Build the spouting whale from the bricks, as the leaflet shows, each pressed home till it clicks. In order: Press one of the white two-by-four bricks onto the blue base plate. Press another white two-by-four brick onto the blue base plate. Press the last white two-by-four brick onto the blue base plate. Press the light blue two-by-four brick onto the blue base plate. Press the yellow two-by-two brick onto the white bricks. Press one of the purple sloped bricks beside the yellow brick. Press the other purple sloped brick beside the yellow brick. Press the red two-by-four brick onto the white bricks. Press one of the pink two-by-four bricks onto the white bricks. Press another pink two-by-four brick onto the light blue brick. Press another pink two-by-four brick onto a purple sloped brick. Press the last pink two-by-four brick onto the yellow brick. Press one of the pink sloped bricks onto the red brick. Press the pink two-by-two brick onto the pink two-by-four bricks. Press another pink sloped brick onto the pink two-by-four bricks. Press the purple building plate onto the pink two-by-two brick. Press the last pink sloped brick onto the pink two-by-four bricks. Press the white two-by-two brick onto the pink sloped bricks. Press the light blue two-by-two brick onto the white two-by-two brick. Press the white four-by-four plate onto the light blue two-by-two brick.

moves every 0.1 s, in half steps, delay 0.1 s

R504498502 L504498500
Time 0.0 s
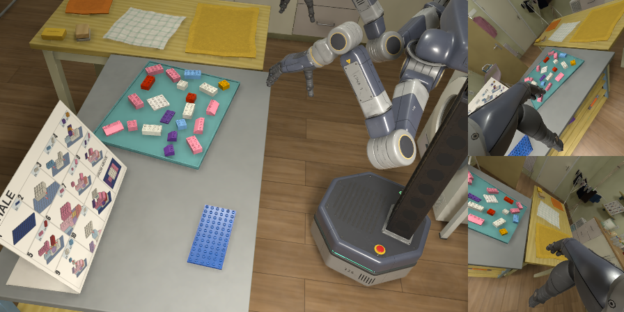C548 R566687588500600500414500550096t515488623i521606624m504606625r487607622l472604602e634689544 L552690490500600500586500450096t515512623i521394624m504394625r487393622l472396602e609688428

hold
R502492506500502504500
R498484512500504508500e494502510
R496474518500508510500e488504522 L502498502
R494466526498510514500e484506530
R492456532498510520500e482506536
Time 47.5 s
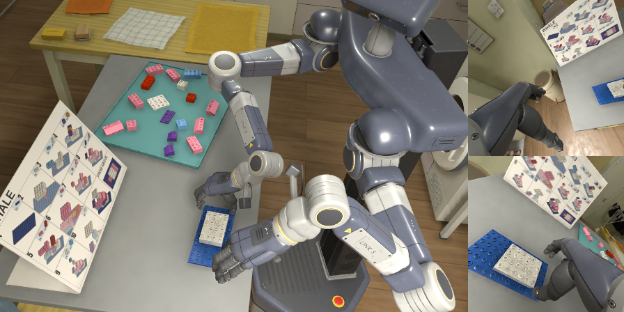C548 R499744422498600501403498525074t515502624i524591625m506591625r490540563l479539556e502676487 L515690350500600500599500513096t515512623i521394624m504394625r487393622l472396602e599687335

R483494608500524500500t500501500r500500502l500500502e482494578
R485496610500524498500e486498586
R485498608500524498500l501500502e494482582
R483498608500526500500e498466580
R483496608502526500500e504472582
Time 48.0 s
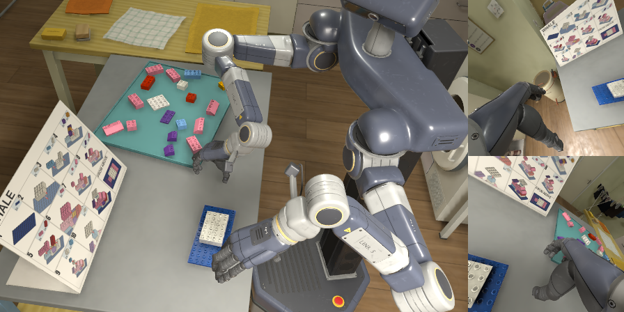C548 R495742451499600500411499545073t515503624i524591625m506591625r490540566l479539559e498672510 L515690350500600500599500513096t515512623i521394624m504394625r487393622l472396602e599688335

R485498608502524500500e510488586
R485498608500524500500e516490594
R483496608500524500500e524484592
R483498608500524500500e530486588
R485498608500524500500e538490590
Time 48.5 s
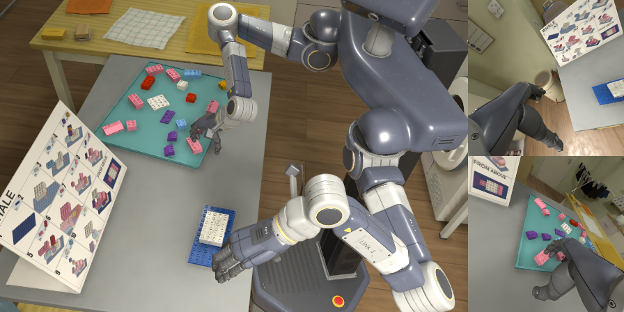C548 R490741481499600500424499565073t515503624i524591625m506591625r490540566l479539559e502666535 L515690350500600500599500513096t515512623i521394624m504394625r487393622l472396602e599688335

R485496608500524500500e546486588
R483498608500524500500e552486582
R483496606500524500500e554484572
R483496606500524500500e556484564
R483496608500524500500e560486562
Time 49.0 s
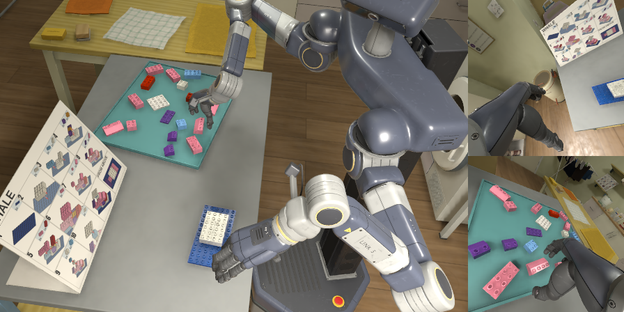C548 R485741510500600500442500581073t515503624i524591625m506591625r490540566l479539559e515662559 L515689350500600500599500513096t515512623i521394624m504394625r487393622l472396602e599687335

R485498608500526500500e558488552
R485498608500526502500e560500550
R483498608500524500500
R483496608500524500500
R485496606502524502500e544496526
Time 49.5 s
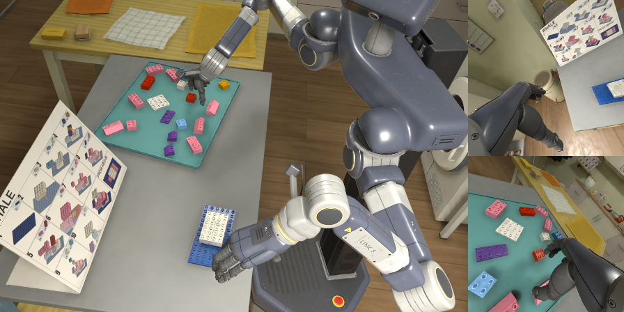C548 R480740540500600499463501593073t515503624i524591625m506591625r490540566l479539559e532661574 L515690350500600500599500513096t515512623i521394624m504394625r487393622l472396602e599687335

R485498606502524502500e536494518
R483498606500524500500e528500514
R485496604500524500500e520504510
R484498600500522502500e516506508
R488504584500520502500e506510504
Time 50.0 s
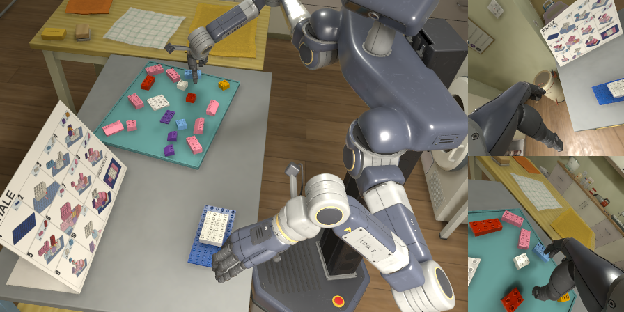C548 R475739570500600500485500599073t515503624i524591625m506591625r490540566l479539559e543660580 L515689350500600500599500513096t515512623i521394624m504394625r487393622l472396602e599687335

R492508562500516500500
R494514538502510500500
R498520518
R500516506500502502500
R502508500
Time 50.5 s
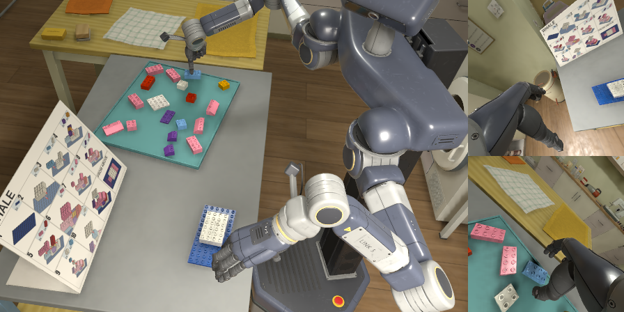C548 R472743585500600500498500600073t515503624i524591625m506591625r490540566l479539559e543664581 L515689350500600500599500513096t515512623i521394624m504394625r487393622l472396602e599687335

R502502500
hold
hold
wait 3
R502498498
hold
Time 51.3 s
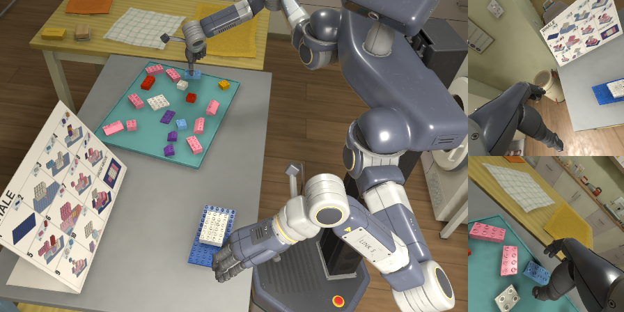C548 R472744585499600499498501600073t515503624i524591625m506591625r490540566l479539559e543665581 L515690350500600500599500513096t515512623i521394624m504394625r487393622l472396602e599687335

hold
hold
R502504500t500511500i500490500m500491500
R502510500t500514500i500487500m500488500
R504518498502500498500t500512500i500487500m500488500
R506522498t500503500i500499500m500499500
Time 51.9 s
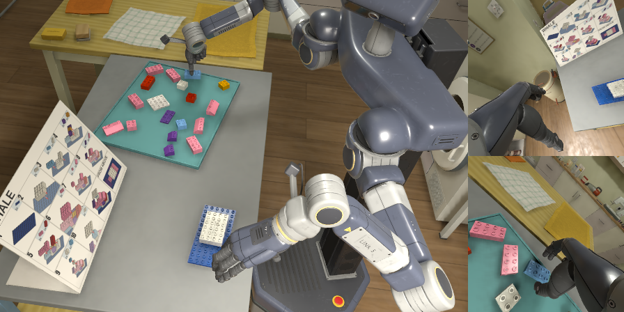C548 R472746585499600500498500600052t515514624i524580625m506581625r490540566l479539559e543666581 L515690350500600500599500513096t515512623i521394624m504394625r487393622l472396602e599687335

R504524498t501510499i500496500m500496499r500500498l500500498
R502524500t500499500i500499500m500499500r500500499l499500500e490508496
R502518500t501508499i500493499m500494499r500500498l500500499e490508496
R502510502t500498501i500499500m500498501r500500501l500500501e494510498
R502506500t500506500i500497500m500498500r499500500e500504500
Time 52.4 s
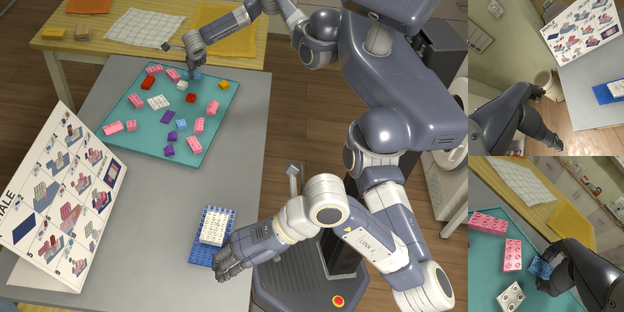C548 R473752585500600500498500600039t515521624i524574625m506575624r490540565l478539559e541669580 L515689350500600500599500513096t515512623i521394624m504394625r487393622l472396602e599687335

Rt499496501i500502501m500501501r500500501
R502498500
Rt500496500i500502500
hold
hold
Rt500505500i500496500m500496500
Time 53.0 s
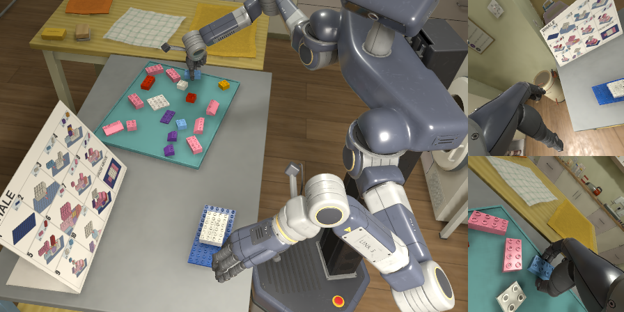C548 R473752585500600500498500600043t515518624i524576625m506576625r490540566l478539559e541669580 L515690350500600500599500513096t515512623i521394624m504394625r487393622l472396602e599688335

Ri500495500m500495500
Rt500505500i500495500m500495500
R502498500t500504500i500495500m500495500
Rt500504500i500495500m500495500
Rt500504500i500495500m500495500
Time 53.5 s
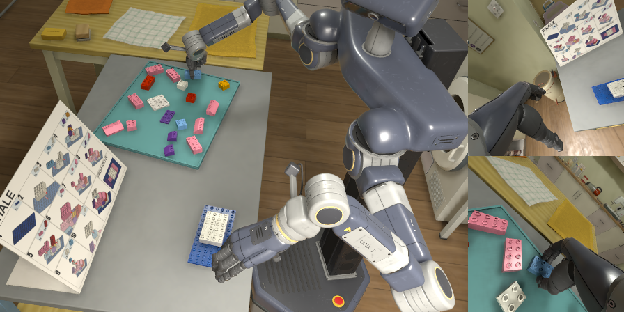C548 R473752585500600500498500600030t515524624i524569625m506569625r490540566l478539559e541669580 L515690350500600500599500513096t515512623i521394624m504394625r487393622l472396602e599688335

Ri500498499m500498499
Rt501514496i499495498m500495497r500500498l501500498
Rt502523493i499491497m500491496r500500497
Rt502526492i498489497m500489496l501501497
R502496500i498487497m500487496r500500497
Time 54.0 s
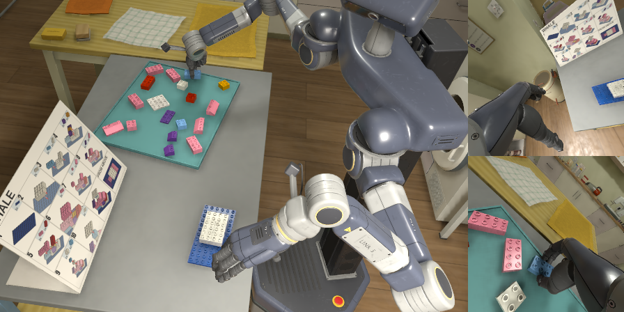C548 R473752585500600500498500600027t515526624i524568625m506568625r490540564l479539557e541669580 L515690350500600500599500513096t515512623i521394624m504394625r487393622l472396602e599688335

R502482500r500500497l501500498
R502464498r500500497l500500498
R504452484500496500500r500500497l500500498
R506448466500490500500
R510464434500484500500m499488495r500501497l500501498e492470492
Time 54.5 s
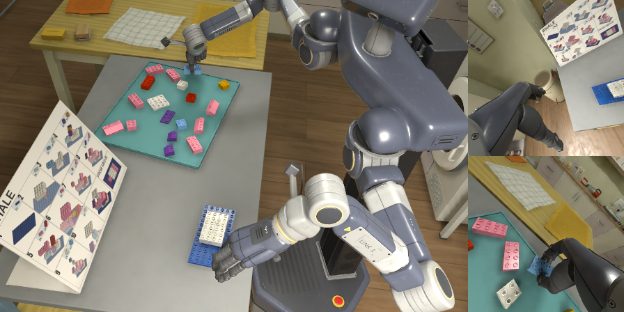C548 R473744582500600500496500600026t515526624i523567625m507567625r490540560l479540554e543665581 L515689350500600500599500513096t515512623i521394624m504394625r487393622l472396602e599688335

R512482406500482500500e480480488
R511494394500480500500e472494486
R513500392500478500500r499501499l500501499e466500482
R515500392500478498500e460502478
R513500392498480498500e454506474
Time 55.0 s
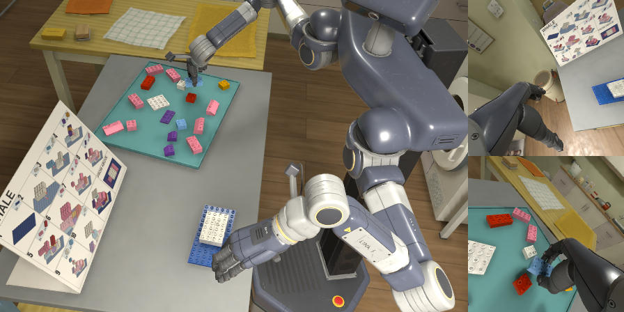C548 R476741556500600501477499597026t515526624i523567625m506567625r490542557l478541552e538661578 L515690350500600500599500513096t515512623i521394624m504394625r487393622l472396602e599688335

R513500392498480500500r500501499l500501499e448508466
R515500392500478500500e444510460
R513500392500478500500e442512456
R513500392498480500500e440514446
R513500392498480500500e440514438
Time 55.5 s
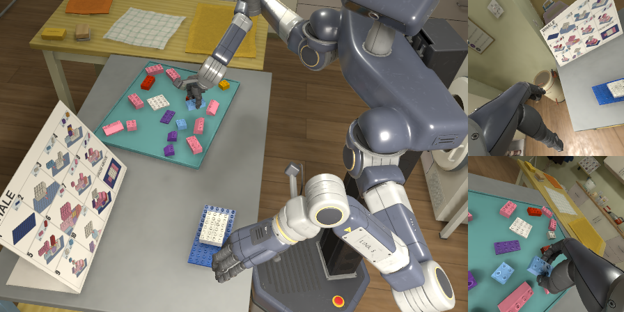C548 R479741525500600501458499591026t515526624i523567625m506567625r490543556l478542551e523663568 L515689350500600500599500513096t515512623i521394624m504394625r487393622l472396602e599687335

R513500392498478498500e442514432
R513500394500478498500e444516426
R513500394500478500500e448514420
R513500392498478500500e454512414
R513500394498480500500
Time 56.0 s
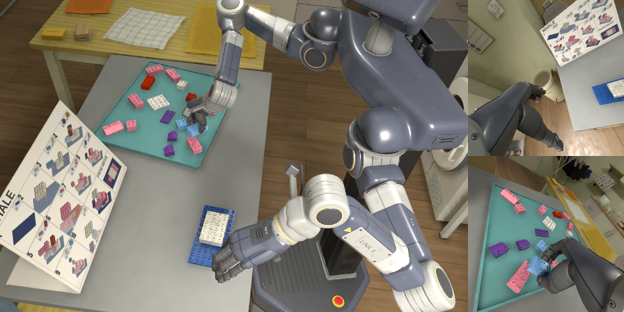C548 R482741495500600501440500580026t515526624i523567625m506567625r490543556l478542551e507667548 L515690350500600500599500513096t515512623i521394624m504394625r487393622l472396602e599687336

R513500394498480500500
R513500394500478500500e474514406
R513498394500478500500e480504406
R513498394498478500500e488502408
R513500394498478502500e494508410
